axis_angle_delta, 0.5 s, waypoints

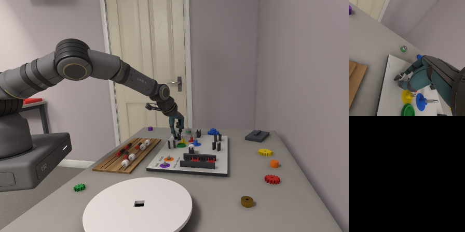R 598 222 42, -1 1 -100, 76 65 -1, 9, tips 13 24 104, 13 53 105, 6 37 53. Base. Camera 502 -658 319, 10 97 -22, 99 -11 -5

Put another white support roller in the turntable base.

position: 0.0 0.1 0.1; gripper: 1.1; thumb: 0.0 -0.2 0.0; index: 0.0 0.2 0.0; middle: 0.0 0.0 0.0
